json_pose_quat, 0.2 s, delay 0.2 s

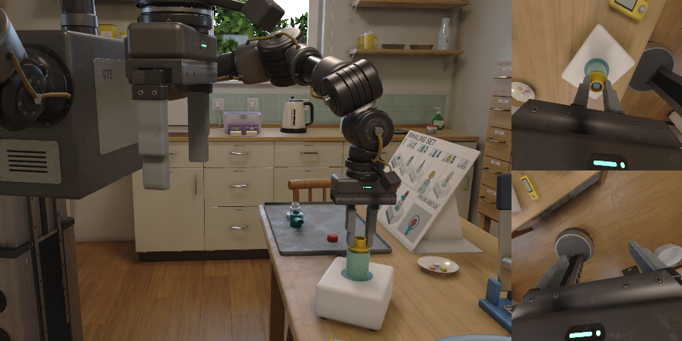R 388 -417 360, 0 0 -100, 0 -100 0, 110. L 595 -13 143, 0 0 -100, -98 -21 0, 24. Base. Camera 525 -812 442, -16 96 -21, 99 16 1
{"right": {"position": [0.388, -0.417, 0.360], "rotation": [0.000, -1.000, 0.000, 0.000], "gripper": 0.110}, "left": {"position": [0.595, -0.013, 0.143], "rotation": [0.000, -0.777, 0.629, 0.002], "gripper": 0.024}, "base": [0.000, 0.000, 0.000]}

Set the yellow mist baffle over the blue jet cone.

{"left": {"position": [0.595, -0.013, 0.138], "rotation": [0.000, -0.777, 0.629, 0.001], "gripper": 0.000}}
